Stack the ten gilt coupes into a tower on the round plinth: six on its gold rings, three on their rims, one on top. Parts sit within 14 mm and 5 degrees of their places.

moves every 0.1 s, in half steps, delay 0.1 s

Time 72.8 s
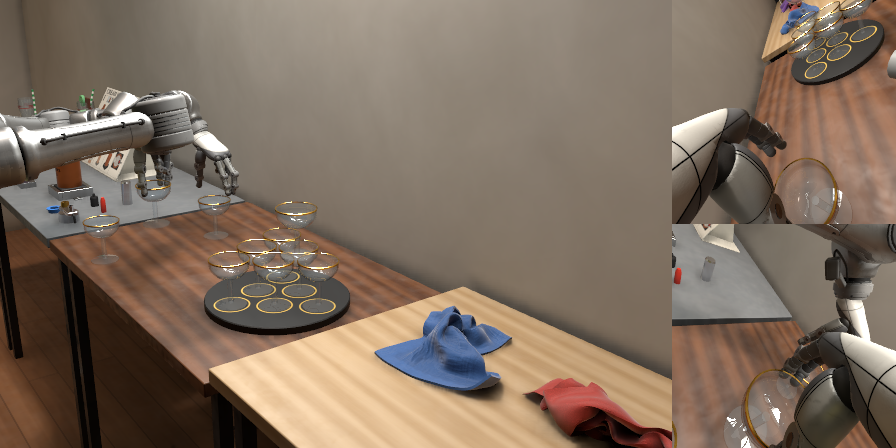C519 R389631709501600501533499594078t511505634i526599635m507599635r489545562e420573605 L419643745500600500416500554101t509507634i525391636m506391635r489456571e315604743

R589458433498508500500t500518500r500502499
R593472430500508500500t500518500
R595480430500508500500t500518500
R595482430500508500500t500518500
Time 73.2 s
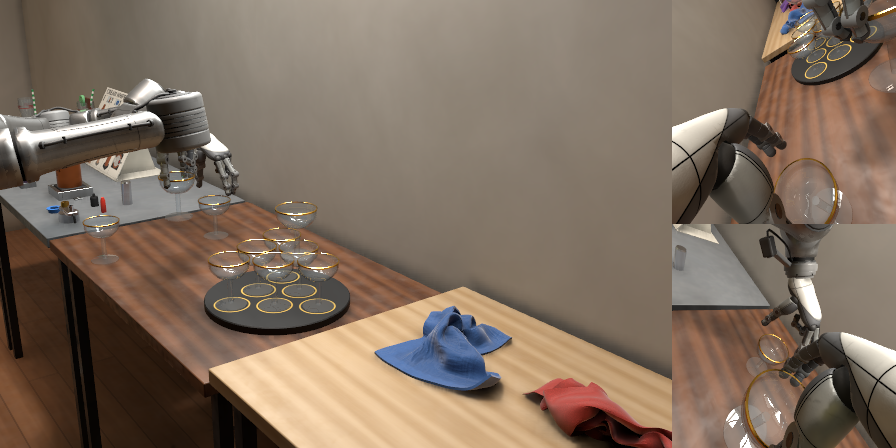C519 R408623695501600501538499592078t511505634i526599635m507599635r489547560e431569590 L419643745500600500416500554101t509507634i525391636m506391635r489456571e315604743

R595482428498508500500t500518500
R595482428498508500500t500518500e528488424
R595482430498508500500t500518500e524484422
R593480430500508500500t500518500
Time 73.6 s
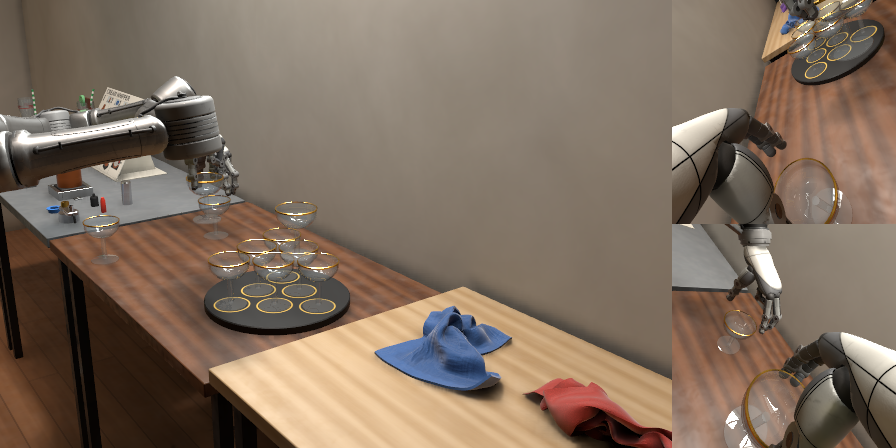C519 R428620681500600500544500590078t511505634i526599635m507599635r489547560e439568572 L419643745500600500416500554101t509507634i525391636m506391635r489456571e315605743

R593480430500510500500t500518500
R595482430500508500500t500518500
R595482430500508500500t500518500
R593484430500508498500t500518500
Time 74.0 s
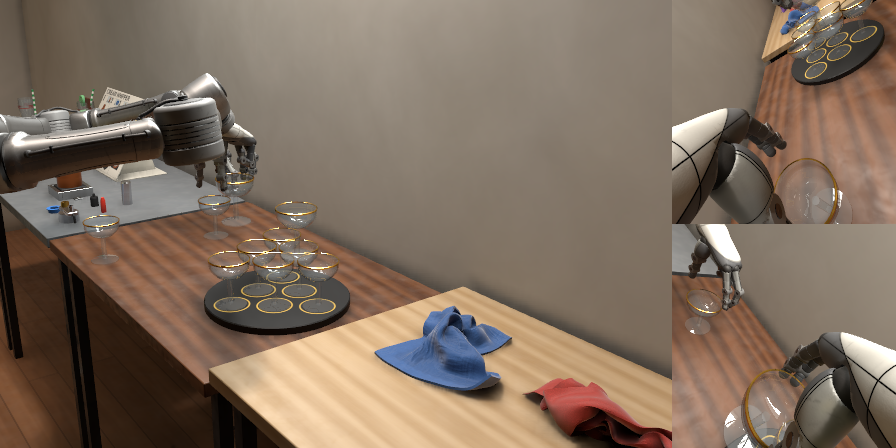C519 R447617666500600500549500587078t511505634i526599635m507599635r489547560e442566556 L419643745500600500416500554101t509507634i525391636m506391635r489456571e315605743

R591488431498506498500t500518500e503494442
R587492433498506500500t500518500e502496450
R572498444t500518500e501502462
R551508460t500518500e500506474
